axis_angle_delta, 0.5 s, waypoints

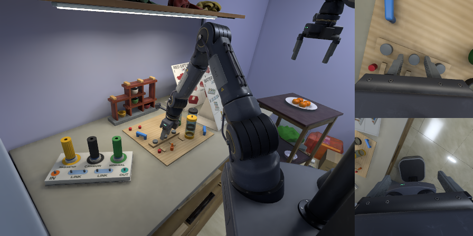R 441 -64 486, 0 0 -100, 0 -100 0, 110. L 402 494 37, 9 24 -97, 94 -34 0, 48. Base. Camera -374 374 603, 86 7 -50, 13 -99 8

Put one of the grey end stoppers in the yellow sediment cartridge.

right position: 0.0 0.0 0.0; rotation: 0.65 -0.76 -0.02 0.1
left position: 0.1 0.0 0.0; rotation: 0.53 -0.79 -0.32 0.1; gripper: 1.5
